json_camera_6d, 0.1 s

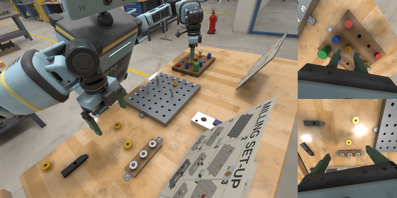R -120 58 476, 15 74 65, 50 -63 60, 110. L 257 -261 886, 13 74 66, 20 -67 72, 41. Base. Camera 508, -15 -74 -65
{"right": {"position": [-0.120, 0.058, 0.476], "rotation": [-0.856, -0.234, 0.461, 0.495, -0.629, 0.599], "gripper": 0.110}, "left": {"position": [0.257, -0.261, 0.886], "rotation": [-0.971, -0.033, 0.236, 0.197, -0.668, 0.717], "gripper": 0.041}, "base": [0.000, 0.000, 0.000]}

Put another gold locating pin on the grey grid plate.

{"right": {"position": [-0.120, 0.058, 0.476], "rotation": [-0.856, -0.234, 0.461, 0.495, -0.629, 0.599], "gripper": 0.110}, "left": {"position": [0.260, -0.255, 0.894], "rotation": [-0.970, -0.032, 0.239, 0.198, -0.670, 0.715], "gripper": 0.041}, "base": [0.000, 0.000, 0.000]}
